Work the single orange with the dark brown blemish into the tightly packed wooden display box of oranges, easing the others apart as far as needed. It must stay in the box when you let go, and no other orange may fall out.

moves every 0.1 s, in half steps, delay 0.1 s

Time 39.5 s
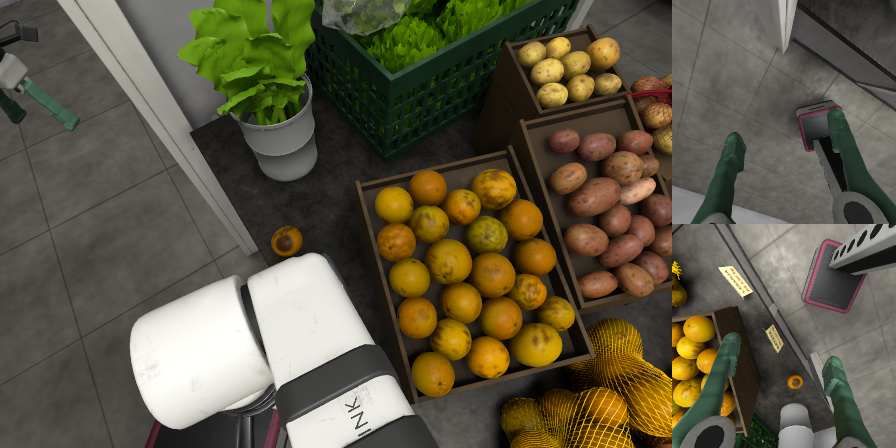C563 R478610259500600500402500522100e507530213 L360619370500600500598500478100e350580312

hold
R497506507502508506500
R493514517504518517500
R490524531511530529500
R490532546518542539500
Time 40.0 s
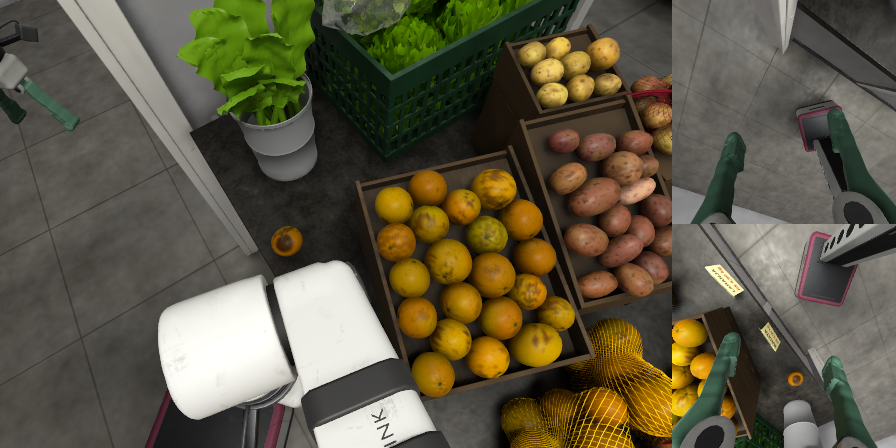C563 R476612262491600503405490531100e507534212 L360619370500600500598500478100e350580312

R493538553522550546500
R497542558526554548497
R500546559529556545500
R501546558533558543500
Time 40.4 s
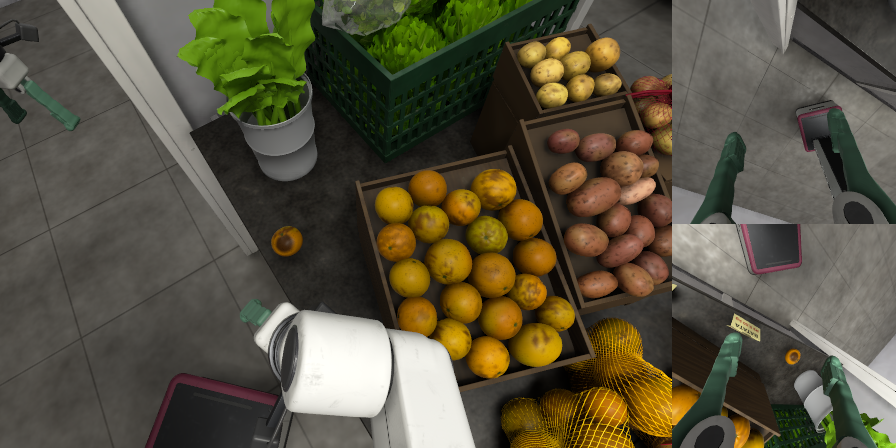C563 R475622275461586533439449560097e502559200 L360619370500600500598500478100e350580312

R505546555533558540500
R505546553534560538500
R503546554534562535500
R504544558533564533497
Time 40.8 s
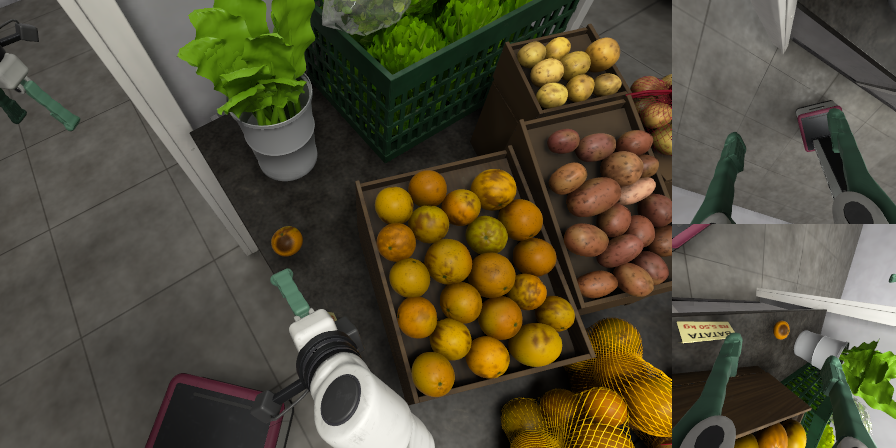C563 R476632287462560570488422561097e485584192 L360619370500600500598500478100e350580312

R504540561530566533500
R506534561526568530500
R509530565522570531500
R510526564519572533500
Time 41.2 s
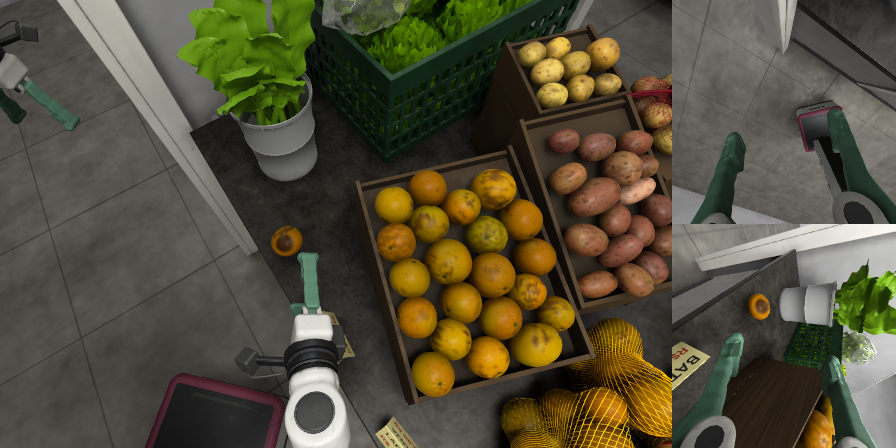C563 R478639300487539591530414541094e466600195 L360619370500600500598500478100e350580312

R514524561512570535500
R514524558508568536500
R511522544505556531500
R504516527502536523497
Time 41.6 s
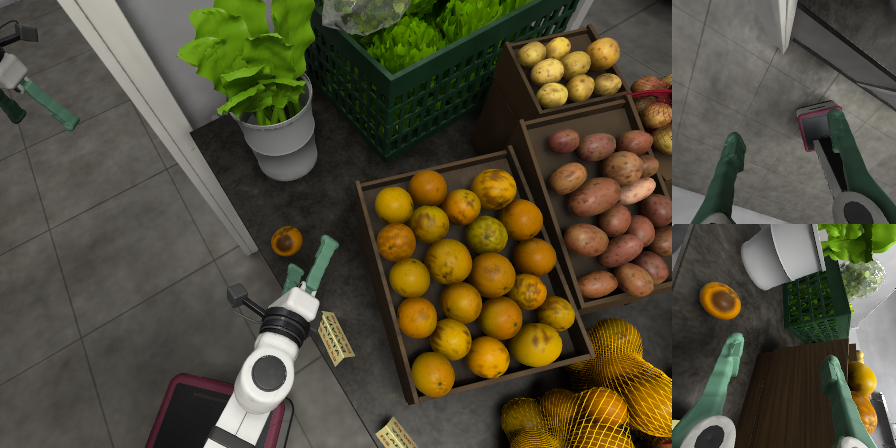C563 R480646314528534590568427506094e441613211 L360619370500600500598500478100e350580312

R504510517500524517497e490506524
R506508513499520513500e482504527
R502510513499518516500e469504532
R498512514497518517500e475502530
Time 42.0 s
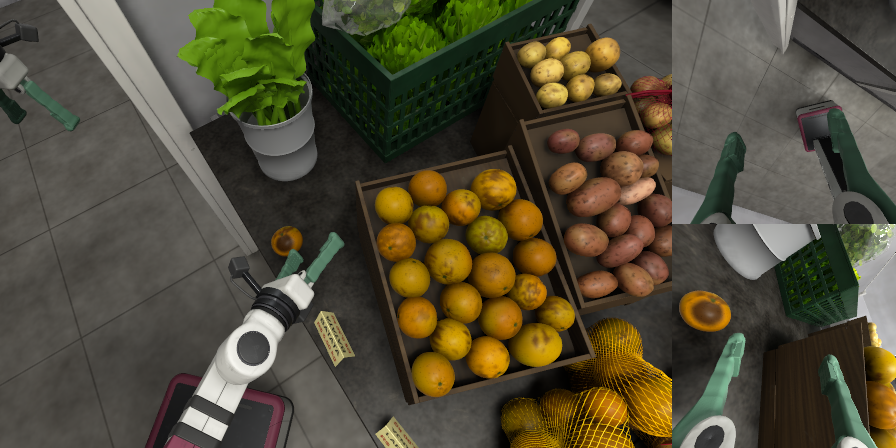C563 R481648317537537585576435496091e437614216 L360619370500600500598500478100e350580312

R498512518497522519500e481502533
R495524528492536535500
R488534535488548550500
R475538537481550557500
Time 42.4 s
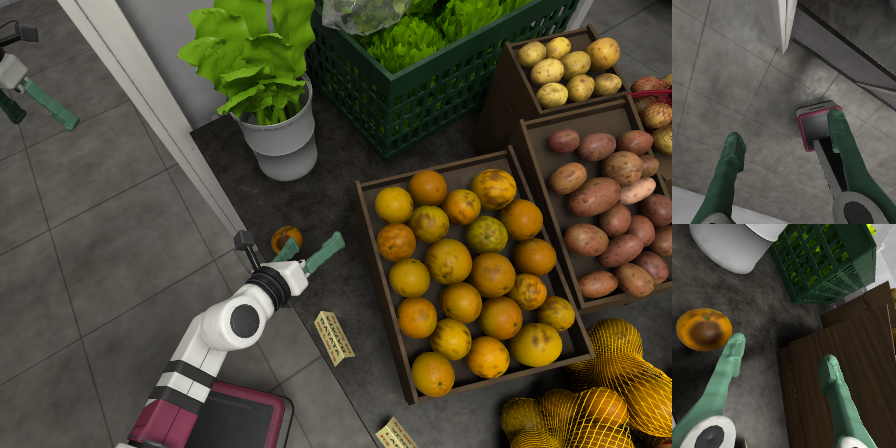C563 R480653323546554571587457476091e431614230 L360619370500600500598500478100e350580312

R464534532476546560500
R455526527472540561500
R449514521467536557497
R450496516460534555500
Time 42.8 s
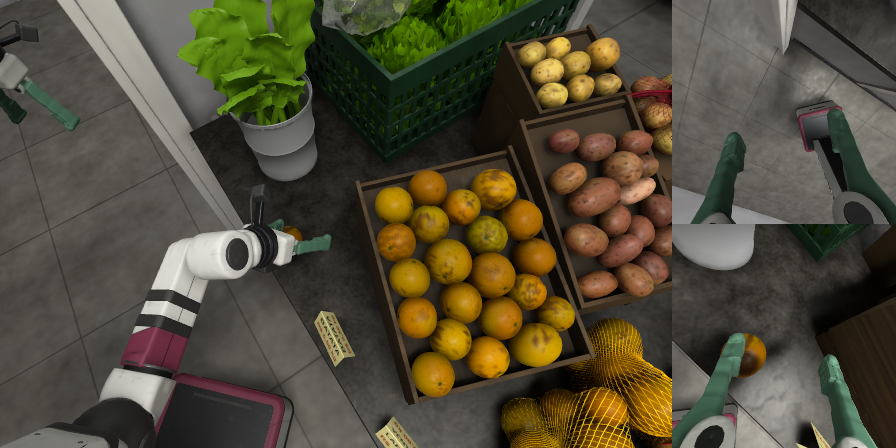C563 R470659329533584543588490453091e431611249 L360619370500600500598500478100e350580312

R454480508460528550500
R467470501466520538500
R482472495474514526500
R494482495485506513500
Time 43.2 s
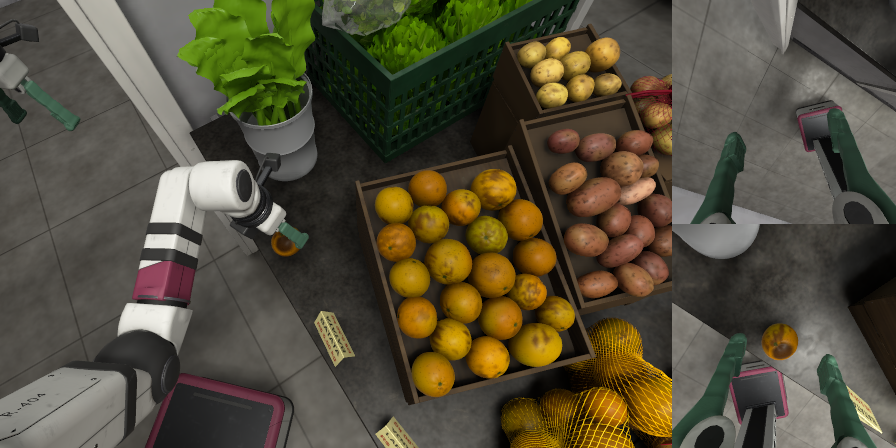C563 R462654330510598516580502440088e438605264 L360619370500600500598500478100e350580312

hold
R502498499
hold
R501508502
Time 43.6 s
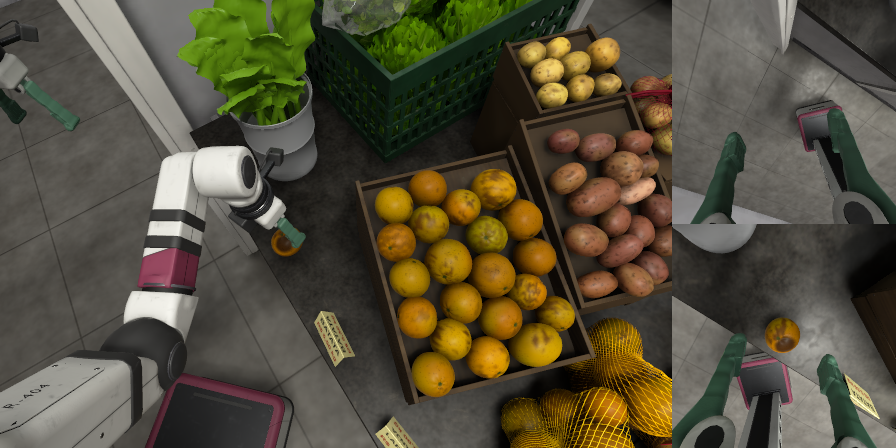C563 R462653330508599514579502439088e439604265 L360619370500600500598500478100e350580312

R502534503
R503560505
R502570506
R502568506500500500460
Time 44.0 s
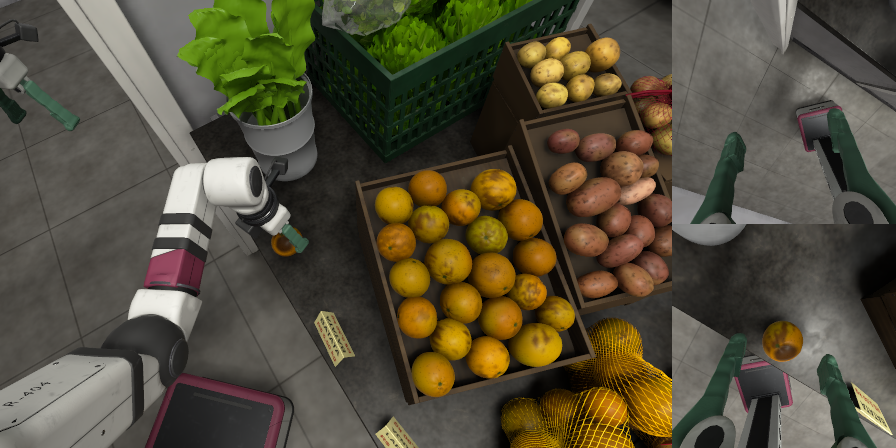C563 R462663331508599513579501439088e440604265 L360619370500600500598500478100e350580312

R502554506500500500460
R501536504502500499460
R500516503
R499504498
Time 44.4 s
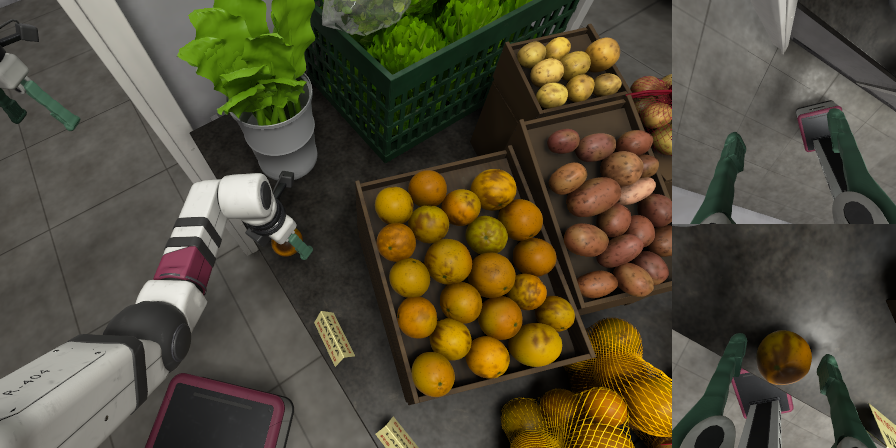C563 R462673332509599513579501439083e440602269 L360619370500600500598500478100e350580312

R499500498500500500460
R499500498500500500460
R500500500500500500460
R500500500500500500490
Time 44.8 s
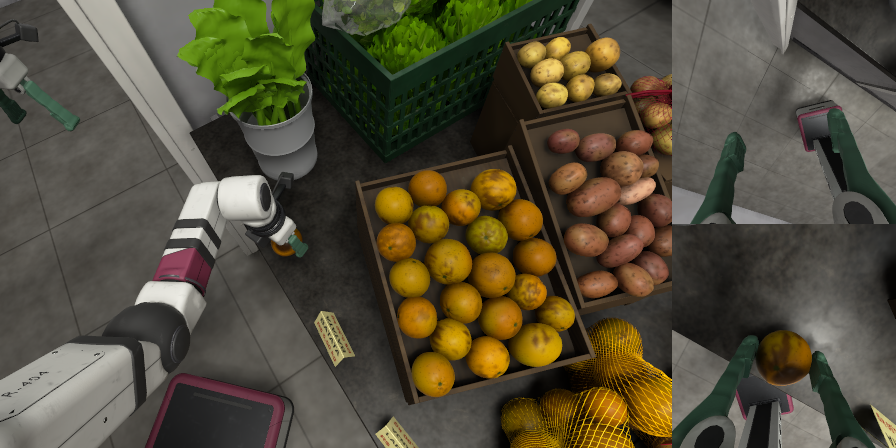C563 R462673332509599513579501439062e440602269 L360619370500600500598500478100e350580312

R500500500500500500490
R500500500500500500490
R500500500500500500490
R500500500500500500490
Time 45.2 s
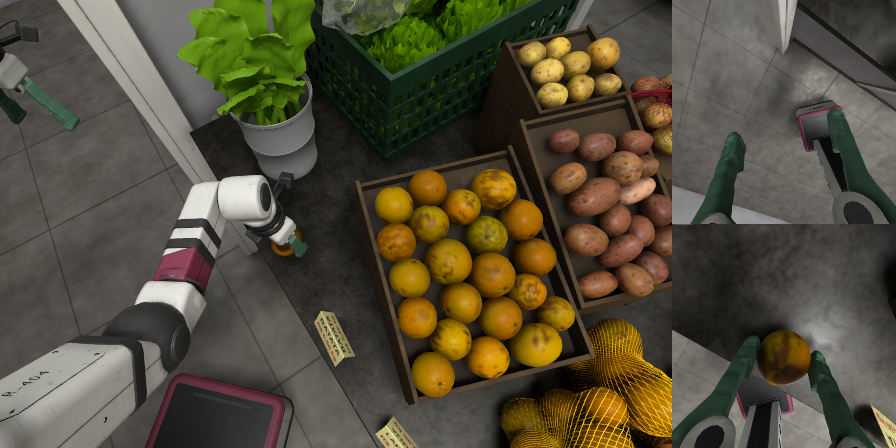C563 R462673332509599513579501439059e440602269 L360619370500600500598500478100e350580312

hold
R500494500
R504466499502502496500
R509436499503504493500
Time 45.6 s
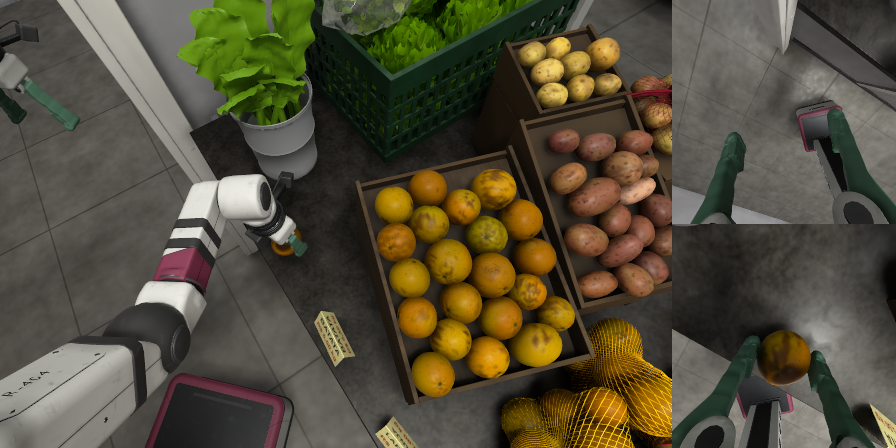C563 R463670332510599514579501439059e440603267 L360619370500600500598500478100e350580312

R516414499503506490500
R522402500502508489500
R535402505502508489500
R548406513502508489500
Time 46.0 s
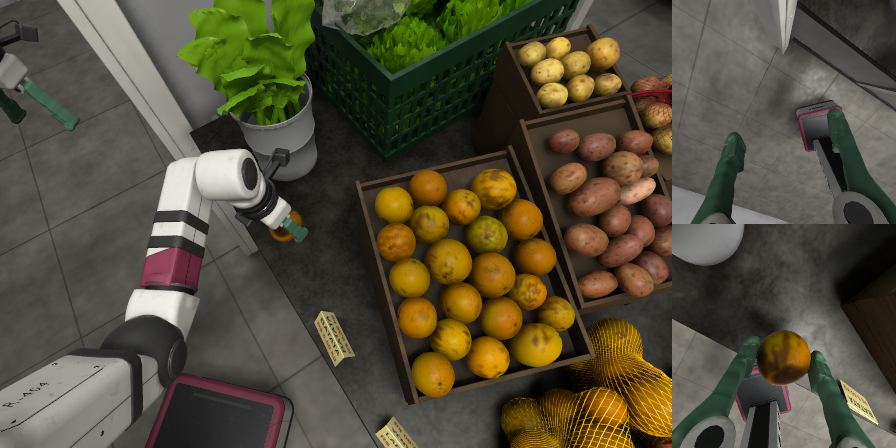C563 R468650332518597516576496435059e440604266 L360619370500600500598500478100e350580312

R559412518502508489500
R564416519502506489500
R567418519503506490500
R566418517503506490500
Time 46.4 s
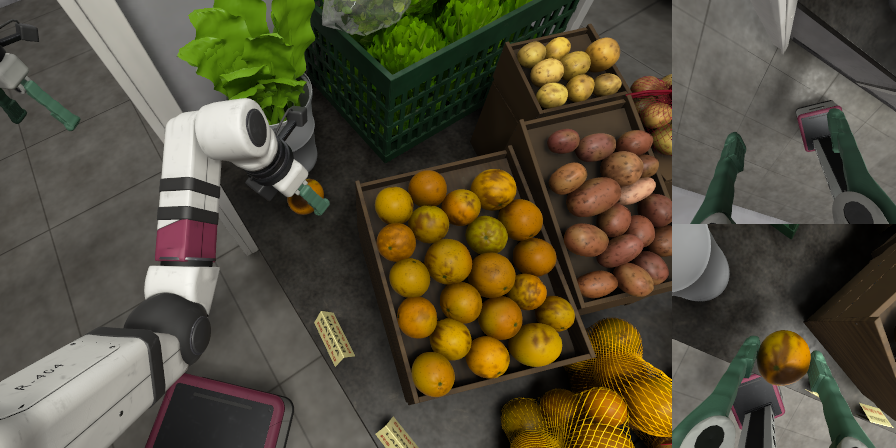C563 R482631336526595516572492431059e450599272 L360619370500600500598500478100e350580312

R564418519504506488500
R563420517504506488500
R558428516503506490500
R546440514503506493500
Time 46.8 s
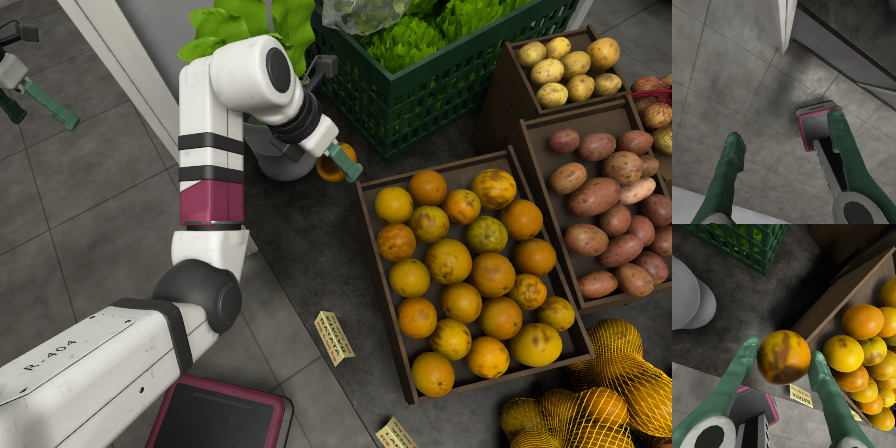C563 R496614340534592517568488427059e460590279 L360619370500600500598500478100e350580312

R527464508
R507488500500500497500
R499498498
hold
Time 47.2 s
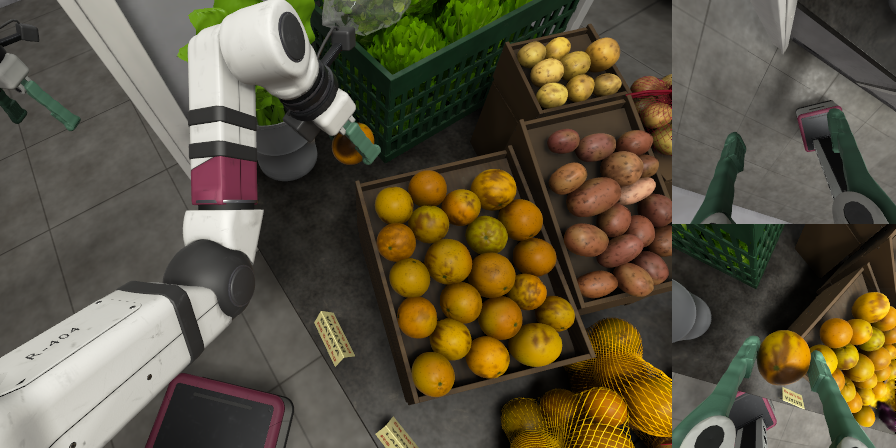C563 R499610341537591517567487427059e462587280 L360619370500600500598500478100e350580312

hold
R504500499
R530498498503504493500
R561496494506510484500
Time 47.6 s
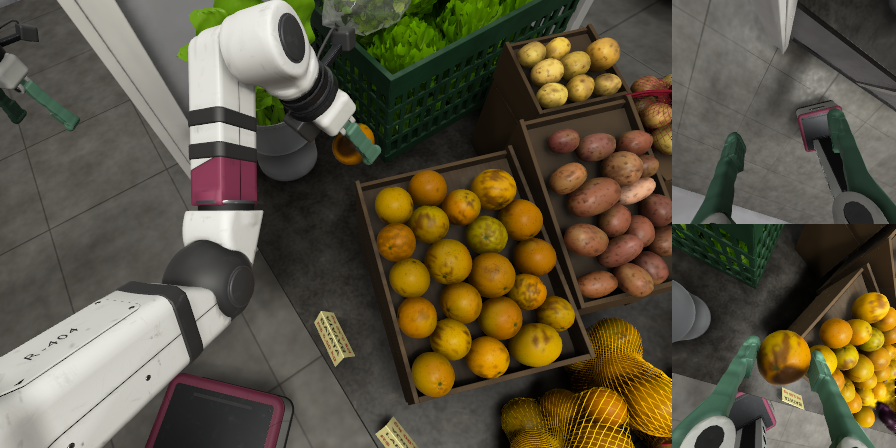C563 R502610341539591517565486426059e463587280 L360619370500600500598500478100e350580312

R582494492508514480500
R591494490508514477500
R595494490507514475500
R594494491507514475500
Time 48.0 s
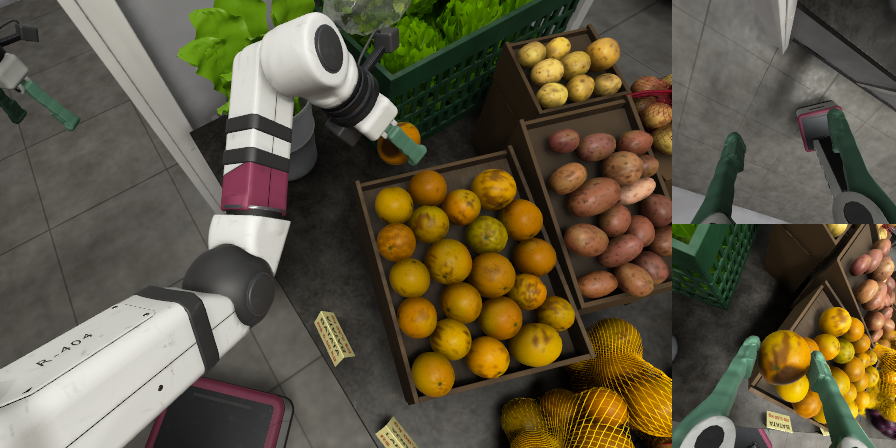C563 R519609339552583517556482419059e468586278 L360619370500600500598500478100e350580312

R583494493507512475500
R568500492507510478500
R549512493505506487500
R530526494503504493500
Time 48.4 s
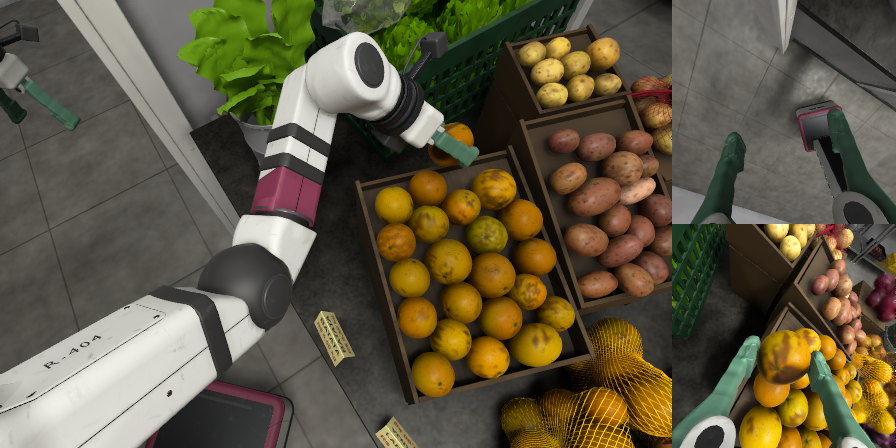C563 R537610338566573515545478413059e473583277 L360619370500600500598500478100e350580312

R518534495
R509538496
R505536497
R502532496500498500500
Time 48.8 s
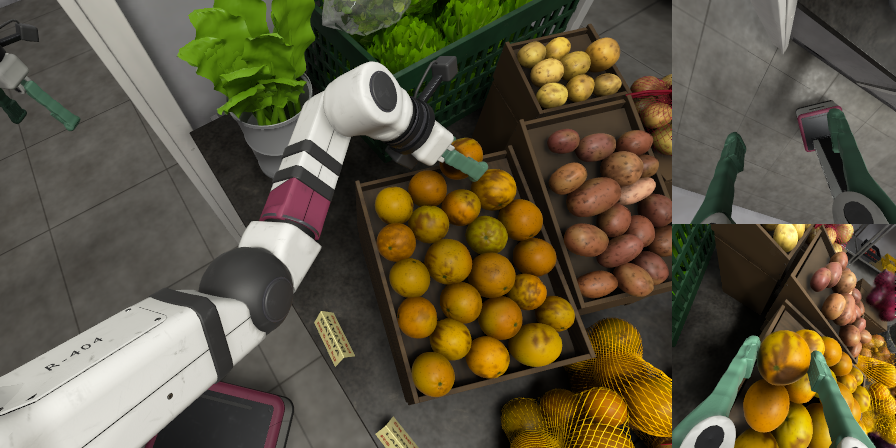C563 R540617337568572515544477413059e473584276 L360619370500600500598500478100e350580312

R502524499500496500500
R503516500502492499500
R504510499502486499500
R507506500503482500500
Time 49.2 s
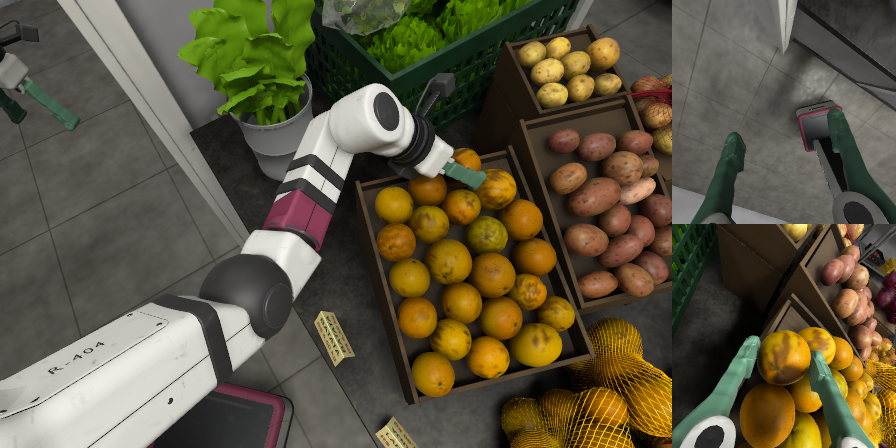C563 R541623337567572520549478416059e473586274 L360619370500600500598500478100e350580312

R509506499504484502500
R510510498505488504510
R508510497
R506508498501502502500 L506500501
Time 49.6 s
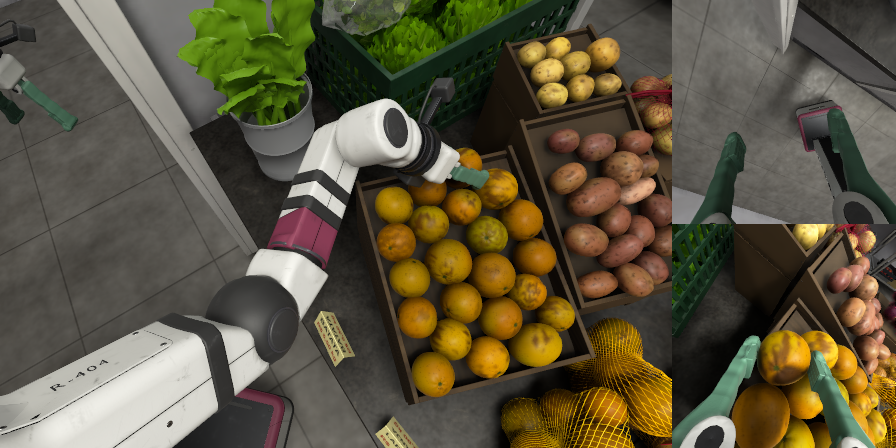C563 R541623337564571528556480420059e475588270 L359619370500600500598500478100e350580312

hold
R505506497
hold
hold
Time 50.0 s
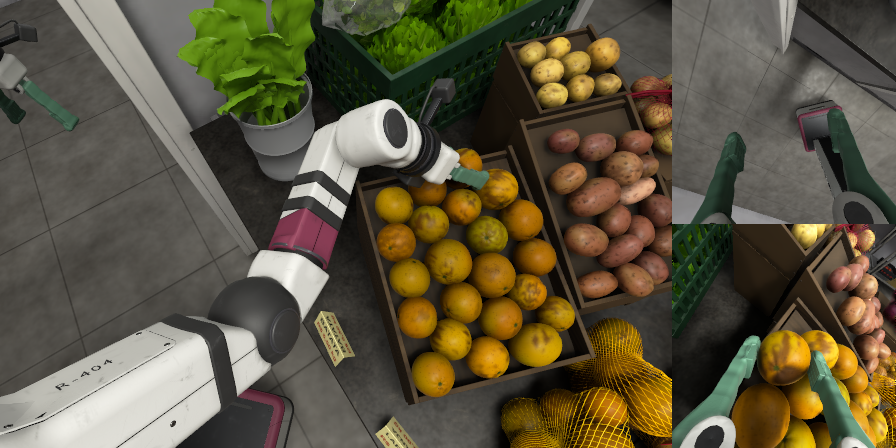C563 R541623337565571527555480419060e475588270 L360619370500600500598500478100e350580312

R506506498
hold
hold
R505486497502504503500
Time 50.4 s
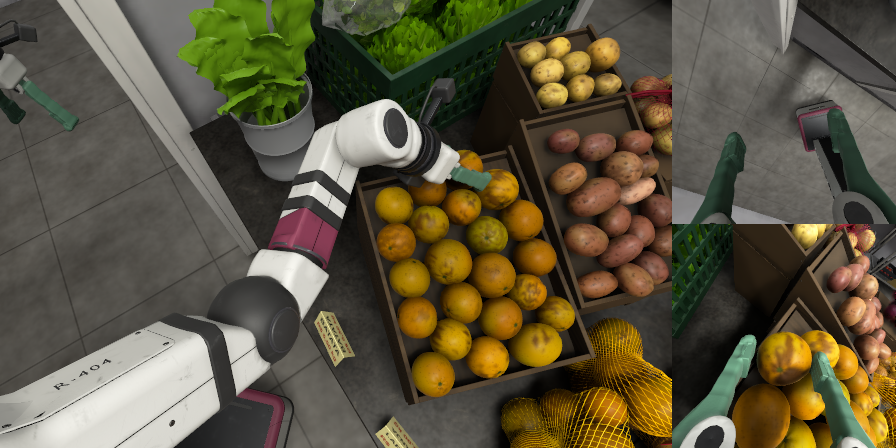C563 R541623337565571527555480419068e475588270 L360619370500600500598500478100e350580312

R505464497505508507500
R503450500509514509500
R501448502513520508471
R500458503513522508500 L497500500
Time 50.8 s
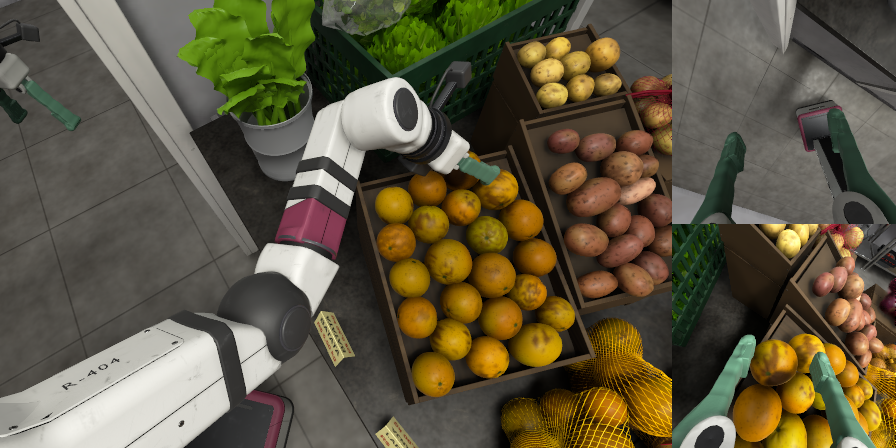C563 R543613336563573525547489413069e477585271 L361619370500600500598500478100e350580312

R499474506510520508500
R501490504506512505500 L500500500
hold
R502500499
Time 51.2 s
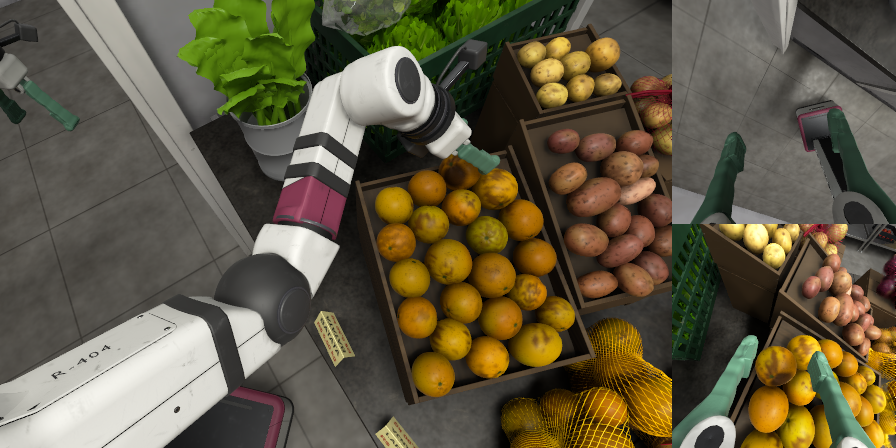C563 R542610337563575523539495408060e478582274 L360619370500600500598500478100e350580312

R500498497500500500462
hold
hold
hold
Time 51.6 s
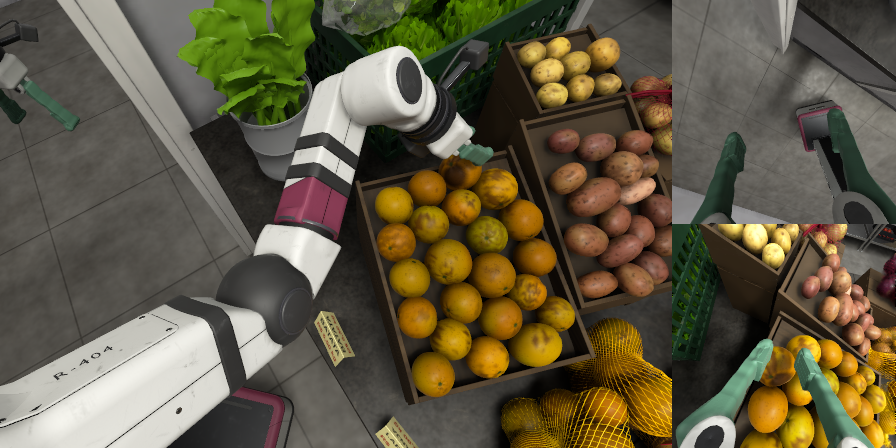C563 R542610337563575523539495408020e478582274 L360619370500600500598500478100e350580312

hold
hold
R500502500500500500482
R500514500
R500526500
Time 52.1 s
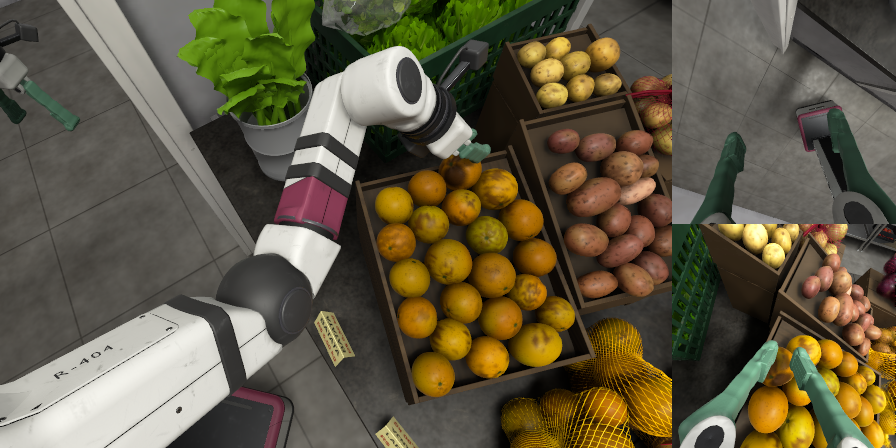C563 R543611337563575523539495408018e478583274 L360619370500600500598500478100e350580312

R500524500
R499516498
R500512497
hold
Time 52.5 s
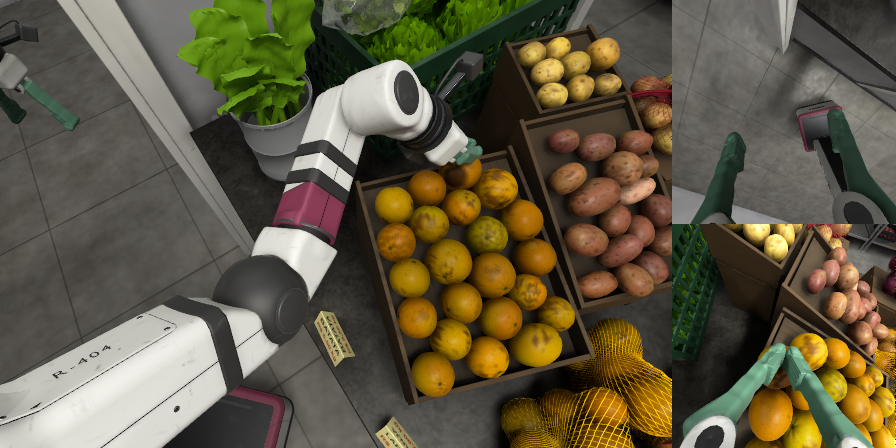C563 R542614338563574523539495408000e477583274 L360619370500600500598500478100e350580312

hold
hold
R502510496 L501500502
R504512495
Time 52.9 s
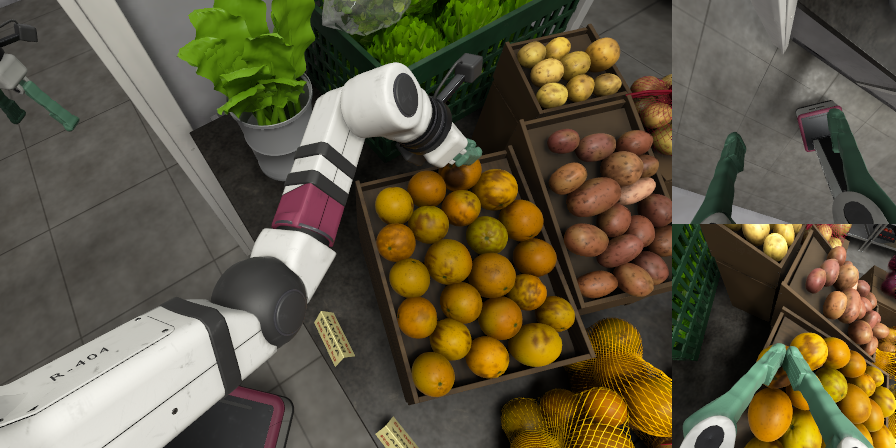C563 R542614338563574523539496408000e477584273 L360619370500600500598500478100e350580312

R508512494
R514514492
R520514493
R521514492
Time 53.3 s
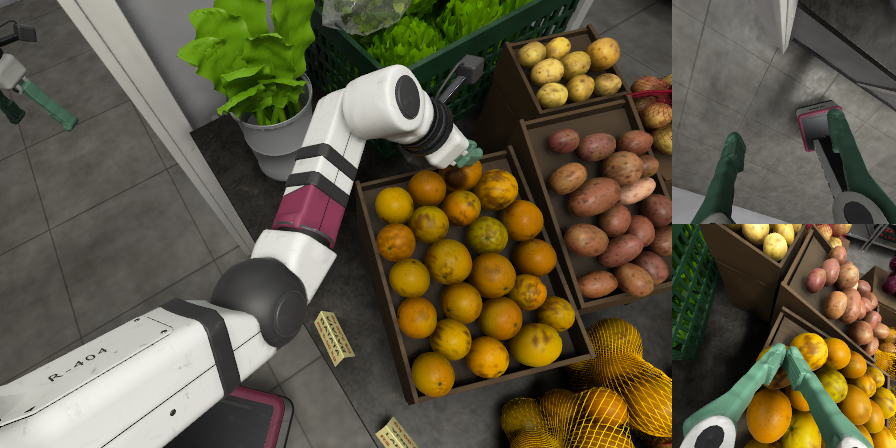C563 R543615337563574524540496408000e477583273 L359619370500600500598500478100e350580312

hold
R513512491
hold
hold
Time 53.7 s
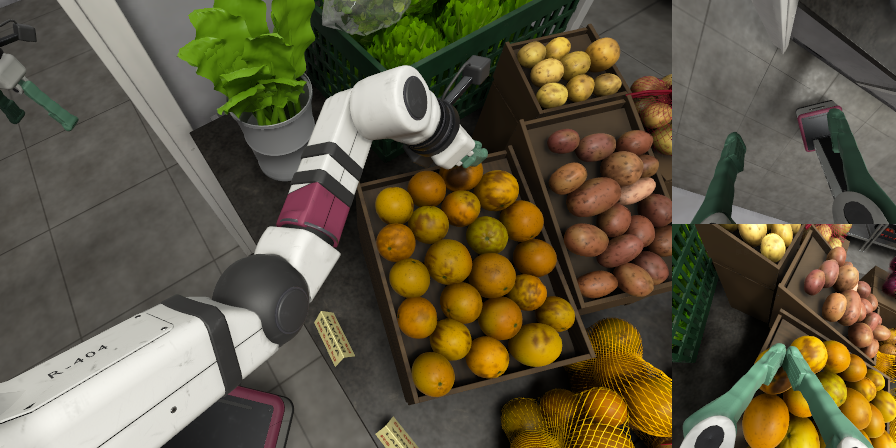C563 R545615337563574524539496408000e478582274 L359619370500600500598500478100e350580312

R504502499500500500500
hold
R504504499
R500504500
